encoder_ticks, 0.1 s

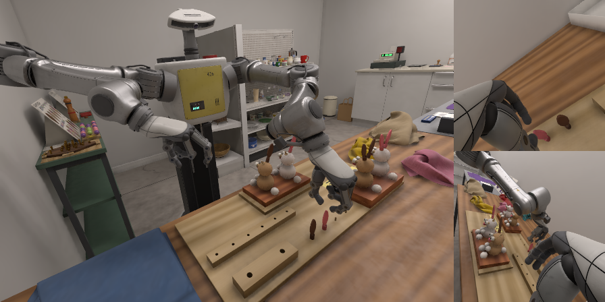R joints 82 96 -87 132 103 -25 5, 535 -268 205, 0 26 -97, 70 69 18, 67, tips 12 9 134, 26 92 135, 7 92 135, -11 44 71. L joints 84 22 -85 72 56 -67 80, 781 -34 84, -8 0 -100, -100 -5 8, 7, tips 17 -33 122, 18 -68 124, 7 -47 80, -11 -44 71. Torso joints 675. Base. Camera 1024 -452 441, -79 47 -39, 55 83 -9
2985,3145,1053,3554,3221,1762,2104,67,12,9,134,26,92,135,7,92,135,-11,44,71,2998,2297,1078,2869,2686,1280,2960,7,17,-33,122,18,-68,124,7,-47,80,-11,-44,71,675,0,0,2048

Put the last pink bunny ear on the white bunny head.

2985,3144,1053,3554,3221,1762,2104,67,12,9,134,26,93,135,8,92,135,-11,43,70,2996,2296,1078,2867,2685,1283,2957,8,17,-34,122,18,-67,124,6,-47,81,-11,-44,71,675,0,0,2048
